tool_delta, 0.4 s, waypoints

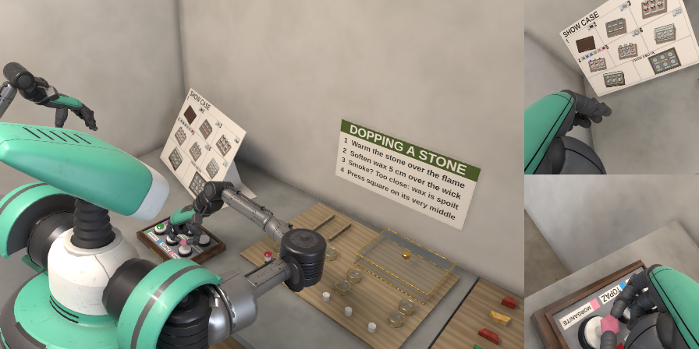R -207 873 1014, -1 100 0, -95 -1 30, 7, tips 18 31 107, 18 62 108, 7 45 64, -10 42 58, -22 41 52. L -511 607 1165, 0 100 0, -59 0 -81, 96, tips 15 12 123, 21 -106 124, 4 -106 125, -13 -107 122, -28 -104 102. Base. Camera 932, 1 53 85, 100 -1 0

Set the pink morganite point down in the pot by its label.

R499499507499513500493t501503498i501496498m500500500r500499500l500500500 L500500500
